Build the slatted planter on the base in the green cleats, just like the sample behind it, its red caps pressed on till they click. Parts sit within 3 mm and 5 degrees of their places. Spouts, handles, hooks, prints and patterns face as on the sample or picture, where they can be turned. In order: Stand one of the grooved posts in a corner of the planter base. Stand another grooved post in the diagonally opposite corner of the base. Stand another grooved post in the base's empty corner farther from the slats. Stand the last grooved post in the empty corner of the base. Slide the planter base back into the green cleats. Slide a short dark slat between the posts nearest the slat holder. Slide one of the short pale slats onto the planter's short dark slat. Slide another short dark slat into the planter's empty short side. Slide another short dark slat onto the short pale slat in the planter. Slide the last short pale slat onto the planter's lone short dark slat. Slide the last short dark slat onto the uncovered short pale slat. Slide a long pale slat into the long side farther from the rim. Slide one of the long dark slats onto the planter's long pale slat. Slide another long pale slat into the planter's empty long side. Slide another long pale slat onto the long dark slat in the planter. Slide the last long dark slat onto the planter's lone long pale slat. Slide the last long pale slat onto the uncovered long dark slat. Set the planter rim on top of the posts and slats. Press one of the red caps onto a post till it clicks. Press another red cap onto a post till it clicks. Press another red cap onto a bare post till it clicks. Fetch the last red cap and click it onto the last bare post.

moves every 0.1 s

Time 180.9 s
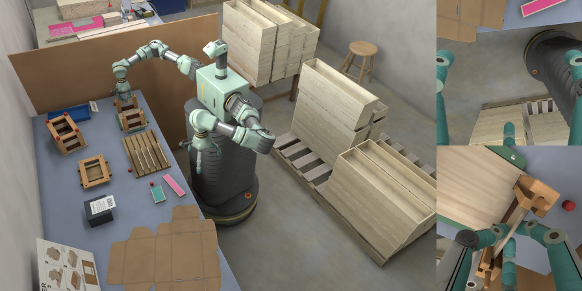C546 R350840682497600499459500591011t500491646i513508647m486508646e406771728 L485783501500600500425500566142t500582647i571459647m429459647e550748492

R501515501
R501510500
R501505500
hold
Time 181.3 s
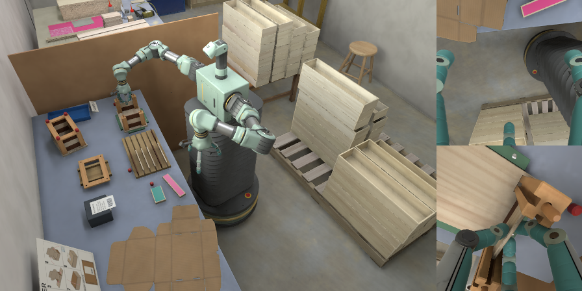C546 R350844682497600497459501591011t500491646i513508647m486508646e405772728 L485783501500600500425500566142t500582647i571459647m429459647e550748492

hold
Rt500490500i509505500m491505500
Rt500489498i509505499m491505499
Rt500489497i508505498m492505498
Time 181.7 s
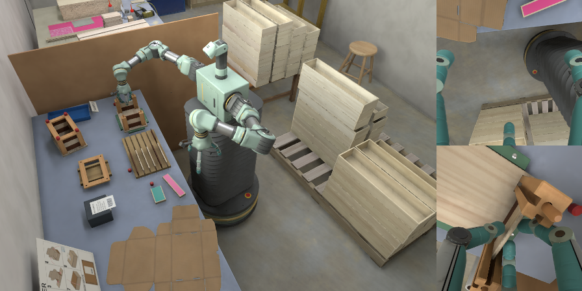C546 R350844682497600497459501591026t500483645i519511647m480511646e405772728 L485783501500600500425500566142t500582647i571459647m429459647e550748492

Rt500486499i507504500m493504500
Rt500491501i503502500m497502501
Rt500495502
Rm501500501
Rt500501501i500499500
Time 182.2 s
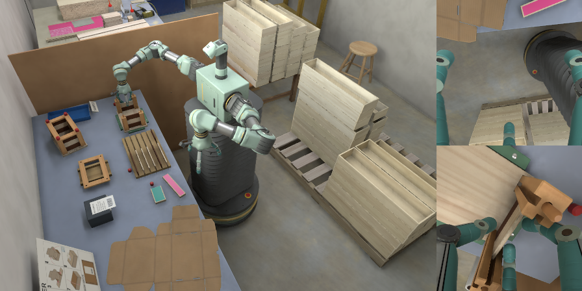C546 R350844682497600497459501591038t500473646i523514646m477514646e405772728 L485783501500600500425500566142t500582647i571459647m429459647e550748492

hold
Rm500499500
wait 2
R501489500
R501478500
R501461500500501500500
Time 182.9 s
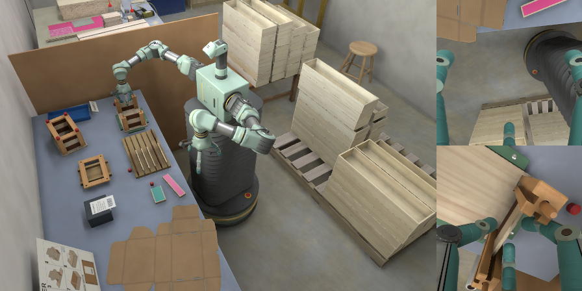C546 R350841682497600497459502591037t500474646i523513646m477513646e406772728 L485783501500600500425500566142t500582647i571459647m429459647e550748492

R502451499500504500500
R506448495500510500500
R511453489500517500500e499487497
R519466479500521499500e497488495
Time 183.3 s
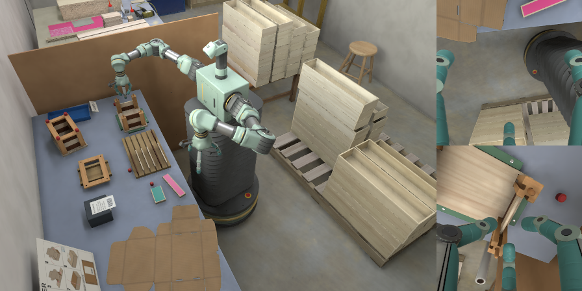C546 R351825681497600497468502595037t500474646i523513646m477513646e406768729 L485783501500600500425500566142t500582647i571459647m429459647e550748492

R526478470500523499500e495490493
R533490462500523499500e492491489
R537497457500523499500
R539501454499523499500
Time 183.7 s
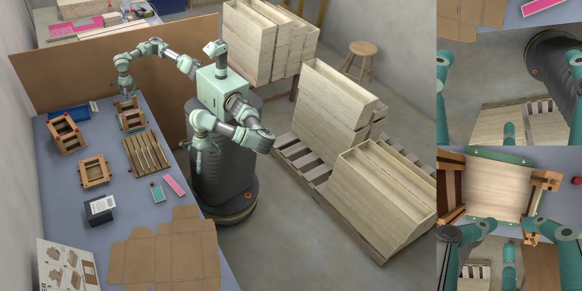C546 R361820669497600498495502600037t500474646i523513646m477513646e405765726 L485783501500600500425500566142t500582647i571459647m429459647e550748492

R541502453499523499500
R540502453499523499500
R541501453500523499500
R540501453500523499500
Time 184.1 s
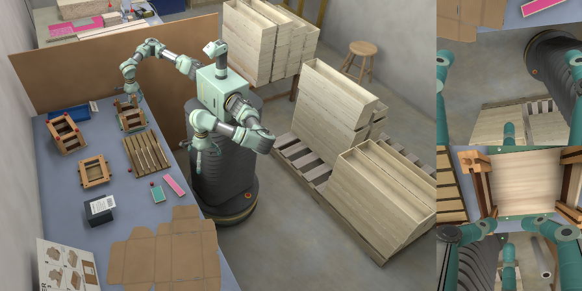C546 R374821652497600499522502598037t500474646i523513646m477513646e399763719 L485783501500600500425500566142t500582647i571459647m429459647e550748492

R540501454499523499500
R540501454499523499500
R540502454499524499500
R539503455500524499500e480495452
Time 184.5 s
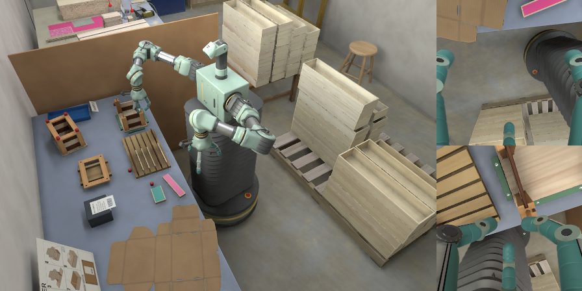C546 R387822636497600499547502588037t500474646i523513646m477513646e392761706 L485783501500600500425500566142t500582647i571459647m429459647e550748492

R536507458500524499500e482498451
R532512463500523499500
R527519469499523499500
R521527477499523499500
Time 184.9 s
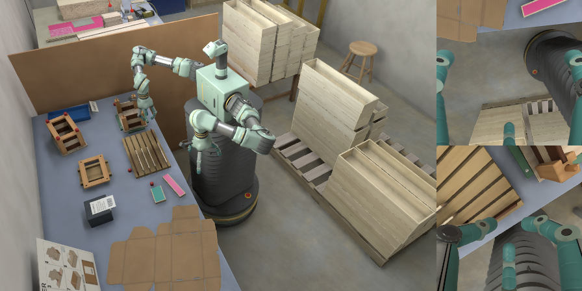C546 R397825623498600500567501574037t500474646i523513646m477513646e386762691 L485783501500600500425500566142t500582647i571459647m429459647e551748492

R515534484499523499500
R510539490500522499500
R506541495500521499500
R503536498500517499500
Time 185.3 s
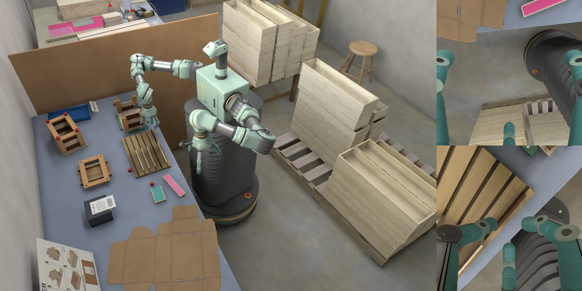C546 R402839617499600500586500551037t500474646i523513646m477513646e384771684 L485783501500600500425500566142t500582647i571459647m429459647e551748492

R501528500499512499500
R500519501499507500500
R500512501
R500506502
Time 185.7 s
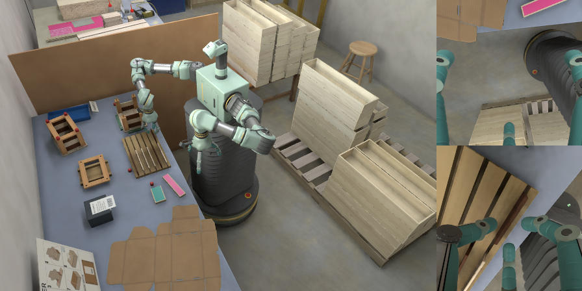C546 R402847616500600500591500541037t500474646i523513646m477513646e383777683 L485783501500600500425500566142t500582647i571459647m429459647e551748492

R500502501
hold
hold
hold
R501504501
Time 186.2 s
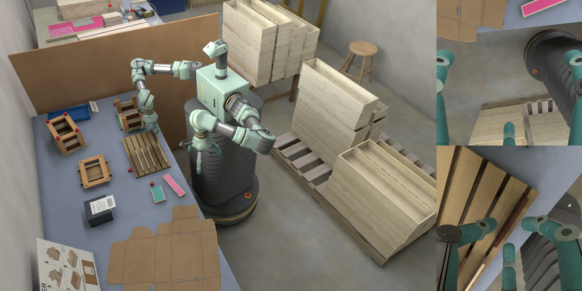C546 R402848616500600500591500541037t500474646i523513646m477513646e384777683 L485783501500600500425500566142t500582647i571459647m429459647e551748492

R501510501
R501515501
R501514501
R500509501
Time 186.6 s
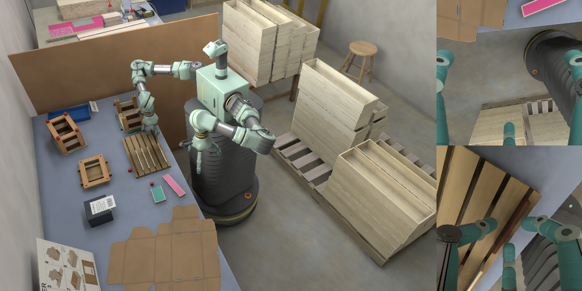C546 R402852616500600500591500541037t500474646i523513646m477513646e384780683 L485783501500600500425500566142t500582647i571459647m429459647e551748492

hold
hold
R501499501
hold
Rt500509500i491495500m509495500
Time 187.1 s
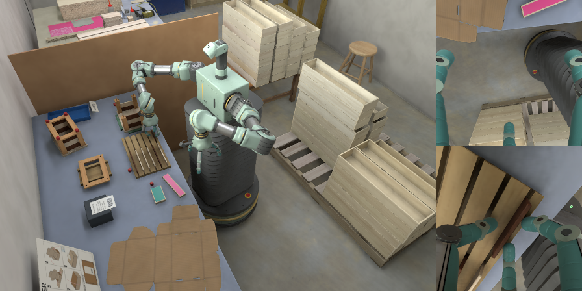C546 R402854616500600500591500541037t500474646i523513646m477513646e384781683 L485783501500600500425500566142t500582647i571459647m429459647e551748492

Rt500513502i490495501m510495501
Rt500513501m509495500
Rt500511500
hold
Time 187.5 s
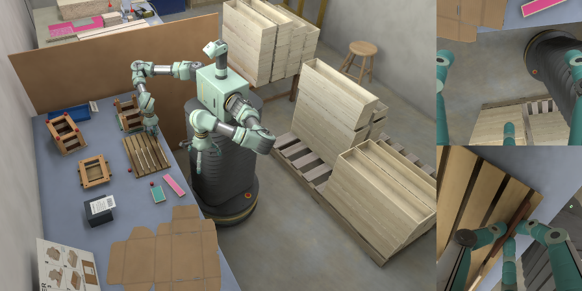C546 R402854616500600500591500541013t500489648i514508647m486508647e384781683 L485783501500600500425500566142t500582647i571459647m429459647e551748492

Rt500505499
Rt500507497i499498498
Rt500509496m501498499
Rt500510495i498496498m501497499
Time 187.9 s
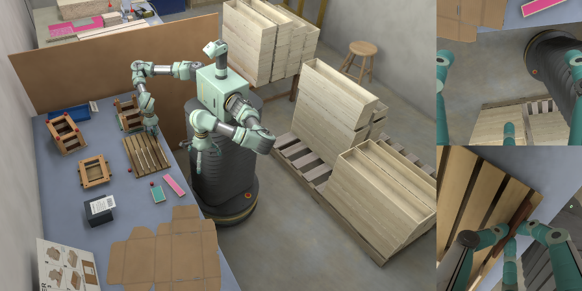C546 R402854616500600500591500541012t500491647i514509647m486509647e384781683 L485783501500600500425500566142t500582647i571459647m429459647e551748492

Rt500510494i498495498m502495499
Rt500509494i497493498m502493498
Ri497492498m502492498
hold
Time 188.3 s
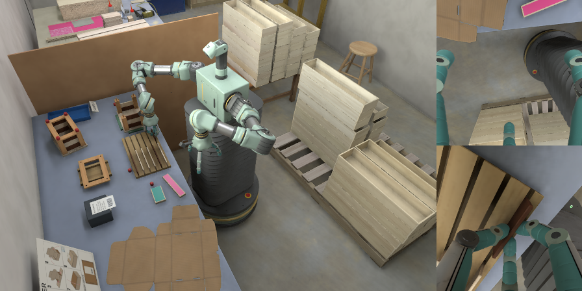C546 R402854616500600500591500541011t500492646i513508647m486509647e384781683 L485783501500600500425500566142t500582647i571459647m429459647e551748492

hold
R500488501
R500476501500499500500
R500459500500494500500
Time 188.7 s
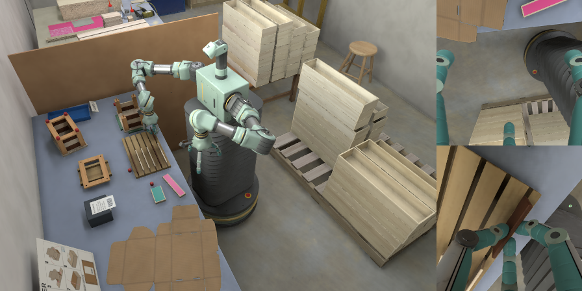C546 R402849616500600500591500542011t500491646i513508647m487508647e384779683 L485783501500600500425500566142t500582647i571459647m429459647e551748492

R501449501501488500500
R499443503501482500500e502459502
R496444507501478500500
R491451513501476500500
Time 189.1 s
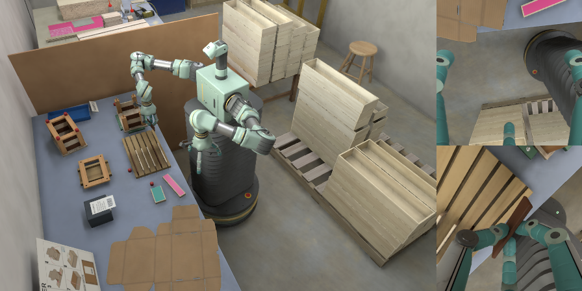C546 R401833617500600501582500557011t500491646i513508647m486508647e384767685 L485783501500600500425500566142t500582647i571459647m429459647e551748492

R486458519501476500500
R479468526501476500500
R474476533500476500500
R468484540501476500500
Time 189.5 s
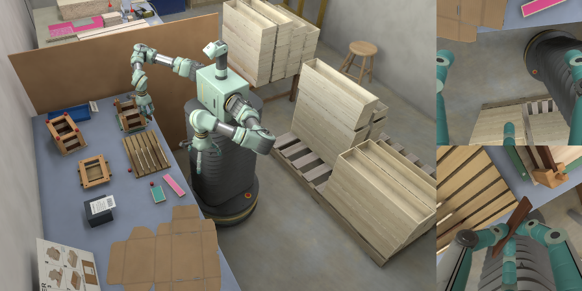C546 R395821625499600501563500578011t500491646i513508647m486508647e388759694 L485783501500600500425500566142t500582647i571459647m429459647e550748492

R464489545501476500500
R462492547501475500500
R461493548501475500500
R461493548501475500500
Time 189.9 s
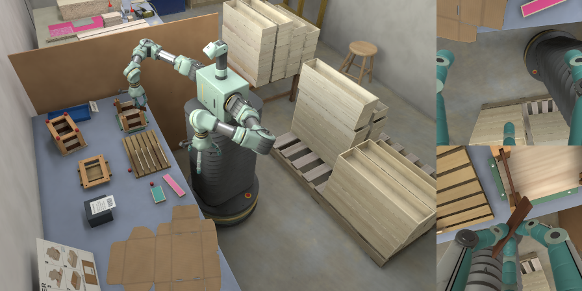C546 R381817643499600501535499594011t500491646i513508647m486508647e394759709 L485783501500600500425500566142t500582647i571459647m429459647e550748492

R461493548501476500500
R461493547501475500500
R461494547501475500500
R462494548502475500500
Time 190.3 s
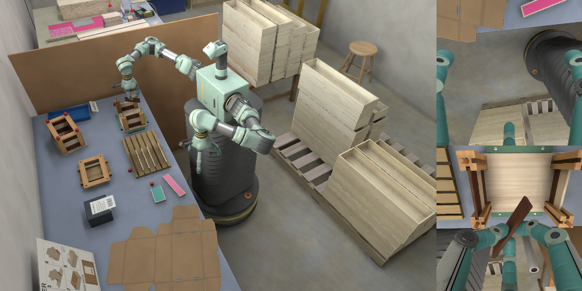C546 R368816659500600502507498600011t500491646i513508647m486508647e400761720 L485783501500600500425500566142t500582647i571459647m429459647e550748492

R462494548502476500500
R462493547501476500500e508498511
R463495545501476500500
R468503539501476501500
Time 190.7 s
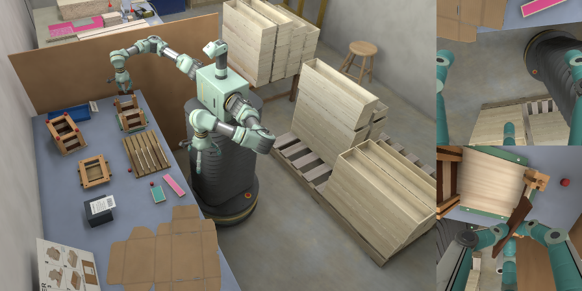C546 R356814674500600503482497598011t500491646i513508647m486508647e404761725 L485783501500600500425500566142t500582647i571459647m429459647e550748492

R476514530501477501500
R487522518501483500500
R495523508501490500500
R500519502
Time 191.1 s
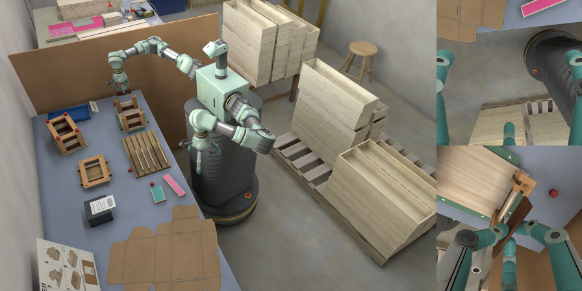C546 R350820682499600503461496592011t500491646i513508647m486508647e404763726 L485783501500600500425500566142t500582647i571459647m429459647e550748492

R501514500
hold
hold
R502499500
hold
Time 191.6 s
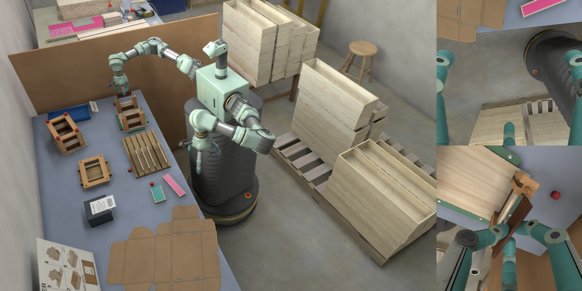C546 R350824682499600504461496592011t500491646i513508647m486508647e404765726 L485783501500600500425500566142t500582647i571459647m429459647e550748492

hold
R502500500500499503500
R502502500499499505500
R502504500498499506500
R502504500498500505500
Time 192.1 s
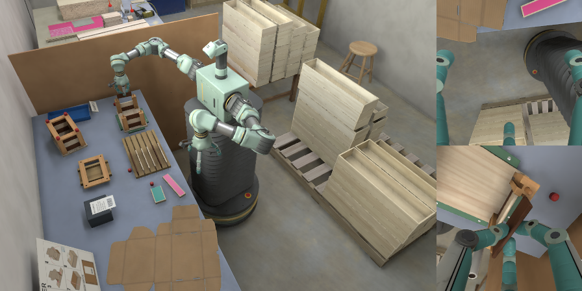C546 R350825682494600503460495591011t500491646i513508647m486508647e406766728 L485783501500600500425500566142t500582647i571459647m429459647e550748492

R503504501
R503503501
R503502501
R502501501501500499500
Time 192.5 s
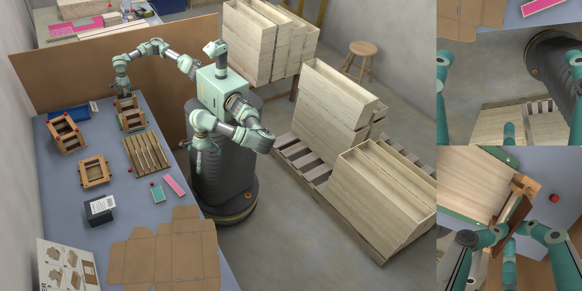C546 R351827682492600502460495592011t500491646i513508647m486508647e407768729 L485783501500600500425500566142t500582647i571459647m429459647e550748492

R501501500502500497500
R500502500503500495500
R499503499503500494500
R499506499502500495500
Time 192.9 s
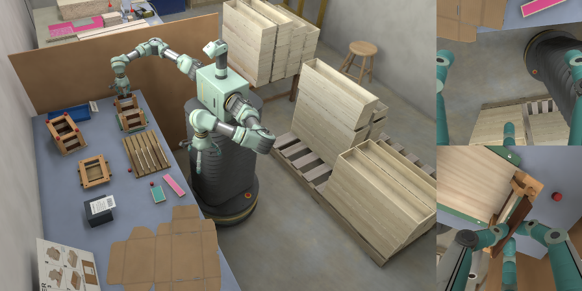C546 R351828682496600504460494592011t500491646i513508647m486508647e405766727 L485783501500600500425500566142t500582647i571459647m429459647e550748492

R499511499
R500516500
R501517500500500499500
R501514500
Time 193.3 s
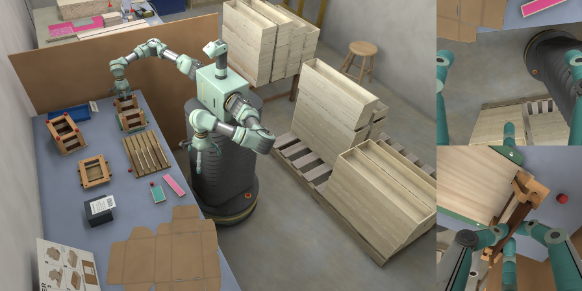C546 R350833682500600506460495591011t500491646i513508647m486508647e403767725 L485783501500600500425500566142t500582647i571459647m429459647e550748492

hold
R501502500
hold
hold
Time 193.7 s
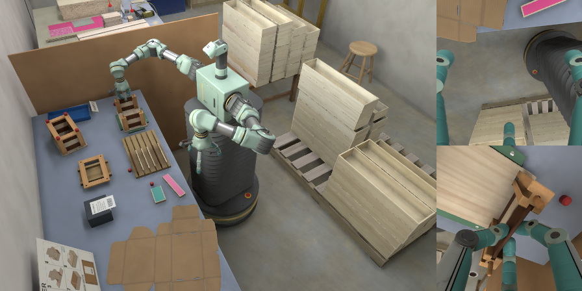C546 R350835682500600506460495591011t500491646i513508647m487508647e403767725 L485783501500600500425500566142t500582647i571459647m429459647e550748492

Rt500493500i509505499m491505499
Rt500490500
Rt500488499i508505498m492505498
Rt500496500i511507500m489506500
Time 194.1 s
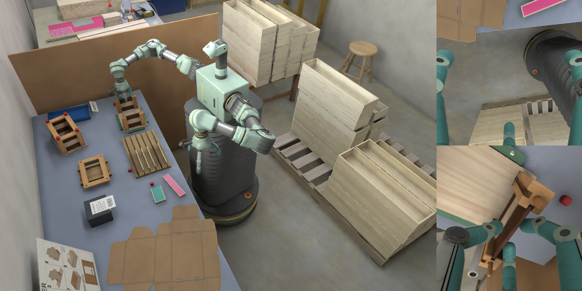C546 R350836682500600506460495591030t500481646i521512645m479513645e403767725 L485783501500600500425500566142t500582647i571459647m429459647e550748492

Rt500503500i510505501m491505501
Rt500506501i507504502
hold
hold
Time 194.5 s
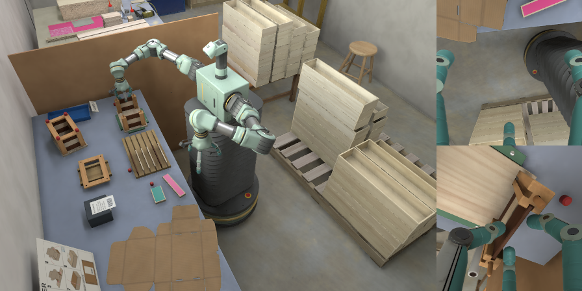C546 R350836682500600506460495591039t500486647i529517647m471517646e403767725 L485783501500600500425500566142t500582647i571459647m429459647e550748492

hold
hold
R501488500
R501476500500501501500
R503458498500506501500
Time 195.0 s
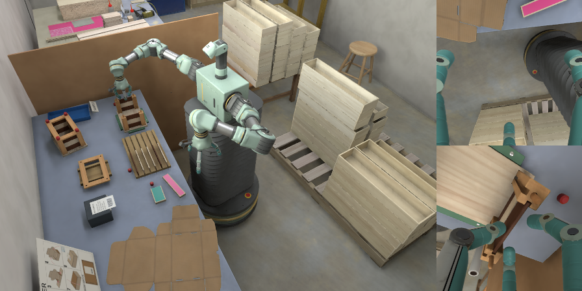C546 R350833682500600506460495591039t500486647i529517647m471517646e403767725 L485783501500600500425500566142t500582647i571459647m429459647e550748492

R506448494500512501500
R513449484500519500500
R520460473500522500500
R528480460500523500500e492487486
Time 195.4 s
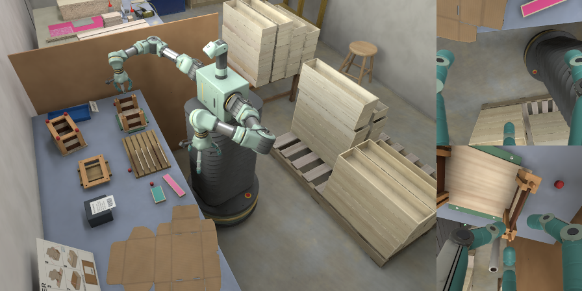C546 R354816676500600505481495598039t500486647i529517647m471517646e403762724 L485783501500600500425500566142t500582647i571459647m429459647e550748492

R534495451500523501500e490489483
R539508446500522501500
R541513444500522501500
R541515444499521500500
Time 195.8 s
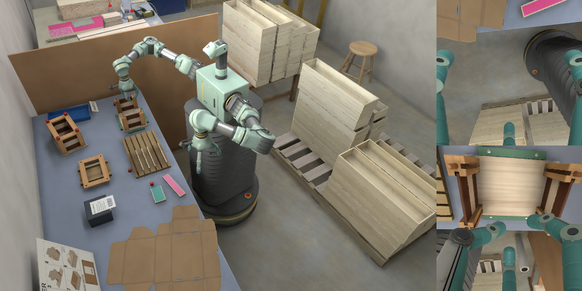C546 R366818657500600506507494600039t500486647i529517647m471517646e399759718 L485783501500600500425500566142t500582647i571459647m429459647e550748492

R540515444499521500500
R540515444498521500500
R541516444499521501500
R541516444499521501500
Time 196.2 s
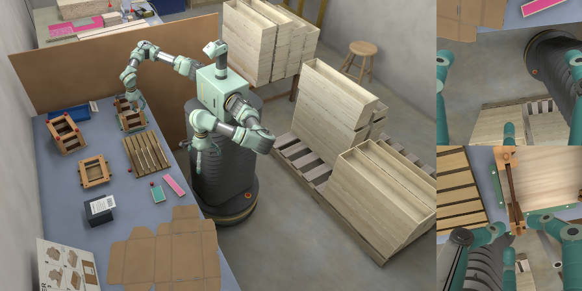C546 R378823640501600505528495596039t500486647i529517647m471517646e392760706 L485783501500600500425500566142t500582647i571459647m429459647e550748492

R540516444499521501500
R540515444498521500500
R540515444498521500500
R540515445498521500500e488511440
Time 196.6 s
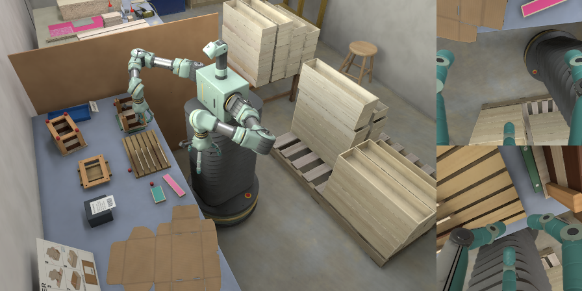C546 R393830617501600504553496585039t500486647i529517647m471517646e385763687 L485783501500600500425500566142t500582647i571459647m429459647e550748492

R540516445498521501500
R540516445498522501500
R540516444499522501500
R540515444499521500500
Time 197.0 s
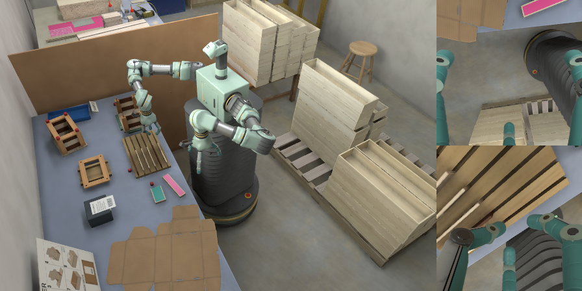C546 R404835600501600502570498571039t500486647i529517647m471517646e382768665 L485783501500600500425500566142t500582647i571459647m429459647e551748492

R540515445499521500500
R537516450498520501500
R532517456498519501500
R523518469498516501500
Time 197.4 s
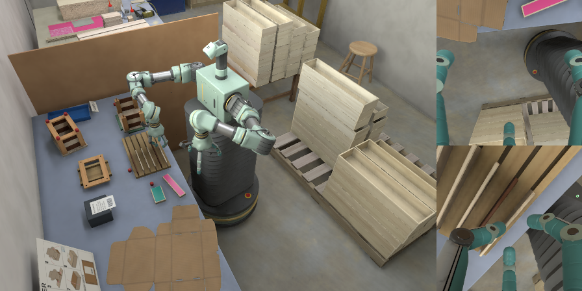C546 R416841581500600501585499553039t500486647i529517647m471517646e385774643 L485783501500600500425500566142t500582647i571459647m429459647e551748492

R514519482499513500500
R506517494499508500500
R502513499
R500507501
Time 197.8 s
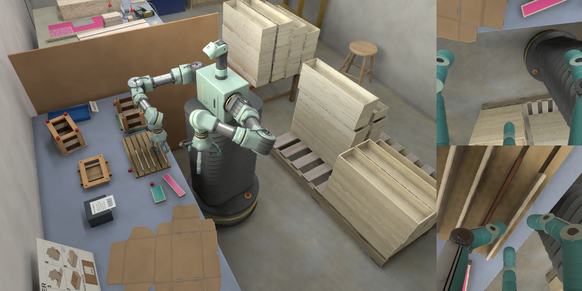C546 R420847576500600500591500542039t500486647i529517647m471517646e387780637 L485783501500600500425500566142t500582647i571459647m429459647e550748492

hold
hold
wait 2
R500499502
hold
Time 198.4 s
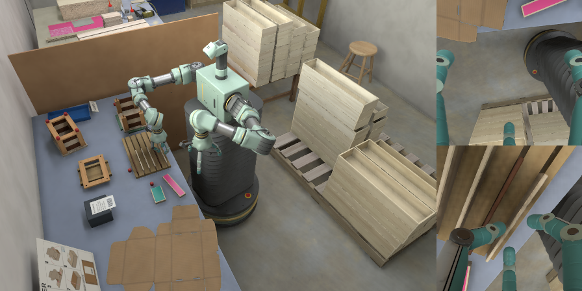C546 R420848576500600500591500542039t500486647i529517647m471517646e387781637 L485783501500600500425500566142t500582647i571459647m429459647e551748492

R500499503
hold
hold
R500499502
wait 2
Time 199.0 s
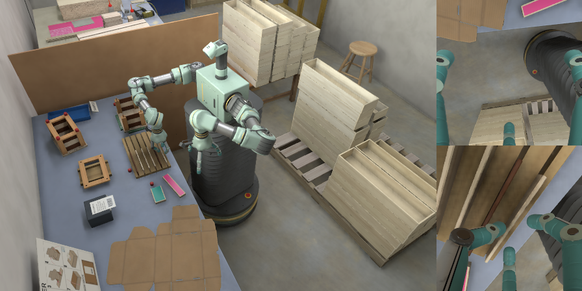C546 R420848576500600500591500542038t500487647i529517647m471517646e387781638 L485783501500600500425500566142t500582647i571459647m429459647e551748492

R500499501t500502500
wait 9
R500505501
R500510501
R500515502
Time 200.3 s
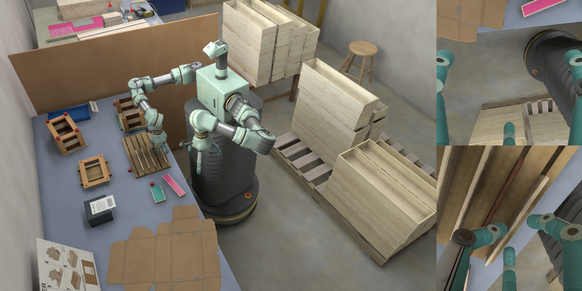C546 R420850576500600500591500542037t500488647i529517647m471517646e387782638 L485783501500600500425500566142t500582647i571459647m429459647e551748492

R501513502
R501509502
hold
R500500501
